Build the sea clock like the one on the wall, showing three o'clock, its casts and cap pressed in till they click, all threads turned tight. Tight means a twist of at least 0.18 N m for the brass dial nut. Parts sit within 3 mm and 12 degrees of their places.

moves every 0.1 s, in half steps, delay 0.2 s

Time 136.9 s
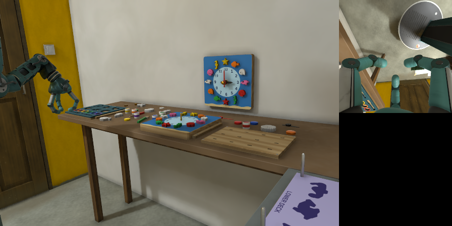C513 R371554528500600500401500483042t500471636i525515637m475515637e342513463

R502500502 B530501543
B537501555
B544502562
B550503570
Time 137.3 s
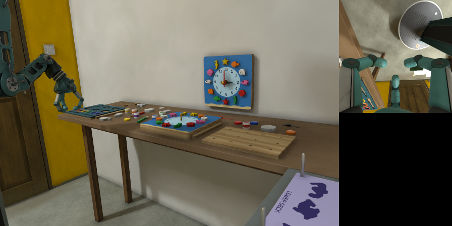C513 R375554535500600501403500475042t500471636i525515637m475515637e349513466

R500502502 B556504578
B560505582
B563506585
B565506586
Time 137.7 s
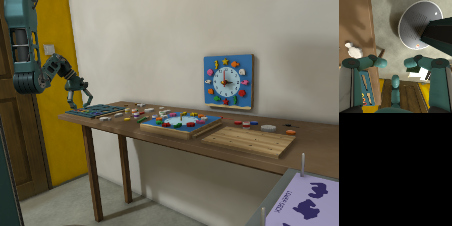C513 R381554552500600500410500457042t500471636i525515637m475515637e367513479

R498500502 B565506584
B564506582
B562506579
B558505573
